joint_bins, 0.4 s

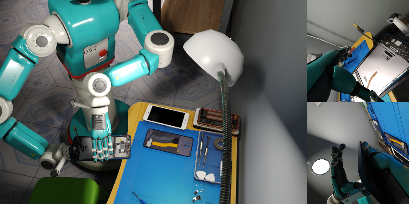R joints 41 63 -71 88 38 69 -162, 369 -174 169, 29 37 88, 52 72 -47, 20, tips 37 69 49, 18 95 64, 2 102 67, -12 96 64, -27 81 56. L joints 100 -6 -91 89 48 -73 67, 374 -156 161, 3 -1 -100, -83 56 -4, 63, tips 13 21 75, 17 -91 69, 3 -86 79, -11 -87 73, -24 -81 57. Torso joints 54. Camera 756 -271 782, -50 39 -77, 62 79 0

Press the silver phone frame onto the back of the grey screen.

128 128 128 128 128 128 128 78 129 128 128 128 128 128 128 128 128 128 128 128 129 129 127 128 128 128 128 128 128 128 192 126 118 131 123 144 138 129 174 106 131 176 105 136 172 114 128
